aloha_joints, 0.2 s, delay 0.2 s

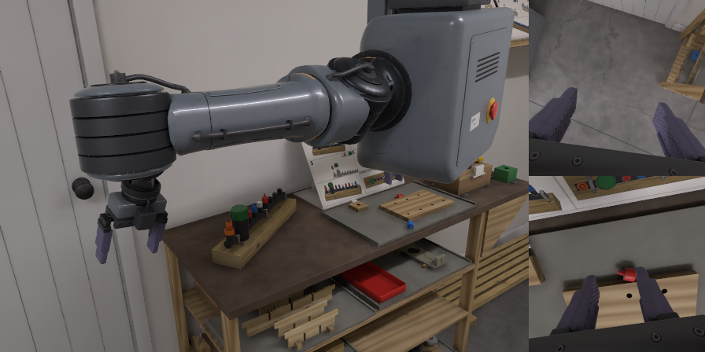R joints 69 87 -103 87 -54 1 -72, 328 -614 89, 3 1 -100, -30 -95 -1, 46. L joints 123 82 -130 127 -75 -19 -58, 406 433 269, 31 15 -94, -15 -97 -21, 94. Torso joints 756. Base. Camera -290 824 692, 61 -71 -36, -77 -64 -5
[2.154, 1.427, -2.262, 2.215, -1.311, -0.333, -1.011, 1.00, 1.208, 1.510, -1.803, 1.510, -0.944, 0.018, -1.259, 0.49, 0.756, 0.000, 0.000, 0.000]

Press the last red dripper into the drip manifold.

[2.154, 1.427, -2.262, 2.216, -1.311, -0.334, -1.010, 1.00, 1.158, 1.481, -1.829, 1.457, -0.903, 0.033, -1.269, 0.49, 0.756, 0.000, 0.000, 0.000]
